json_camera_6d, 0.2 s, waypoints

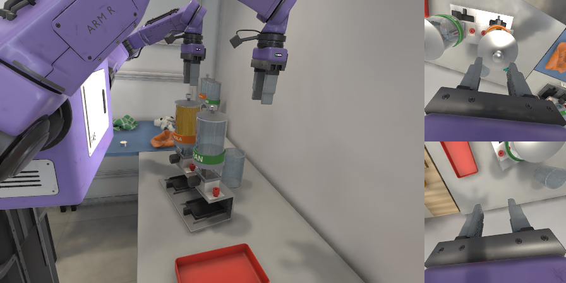R 132 -117 606, -8 93 36, -25 -37 90, 48. L -77 -216 813, -8 93 36, -47 -35 81, 48. Base. Camera 538, 8 -93 -36
{"right": {"position": [0.132, -0.117, 0.606], "rotation": [-0.965, 0.018, -0.260, -0.248, -0.368, 0.896], "gripper": 0.048}, "left": {"position": [-0.077, -0.216, 0.813], "rotation": [-0.878, 0.102, -0.467, -0.471, -0.350, 0.810], "gripper": 0.048}, "base": [0.000, 0.000, 0.000]}

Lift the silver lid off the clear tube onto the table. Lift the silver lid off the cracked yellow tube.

{"right": {"position": [0.084, -0.133, 0.629], "rotation": [-0.936, 0.053, -0.347, -0.342, -0.363, 0.867], "gripper": 0.048}, "left": {"position": [-0.083, -0.203, 0.823], "rotation": [-0.873, 0.106, -0.477, -0.481, -0.350, 0.804], "gripper": 0.048}, "base": [0.000, 0.000, 0.000]}
